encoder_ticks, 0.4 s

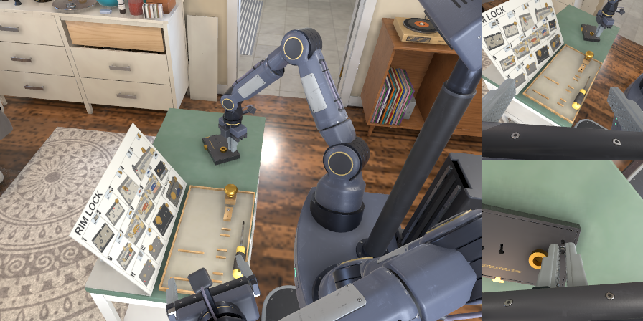R joints 26 32 -7 97 -20 42 -65, 424 -432 51, 0 0 -100, -74 67 0, 7. L joints 15 -5 -17 100 40 88 81, 369 276 391, 32 -80 -50, -89 -43 11, 110. Torso joints 565. Base. Camera 290 564 948, 7 -72 -69, -99 -12 3
2338,2416,1970,3155,1820,2524,1308,7,2222,1992,1856,3181,2506,3053,2970,110,565,0,0,2048

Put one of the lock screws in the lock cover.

2337,2418,1968,3157,1819,2519,1312,0,2222,1992,1856,3181,2506,3053,2970,110,565,0,0,2048
